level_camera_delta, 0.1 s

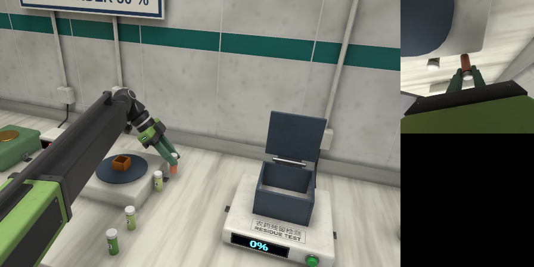R -71 568 879, 62 78 -11, 18 0 98, 27. Camera 651, 1 47 88, 100 -3 0

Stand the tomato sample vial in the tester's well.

R500469500500500498490
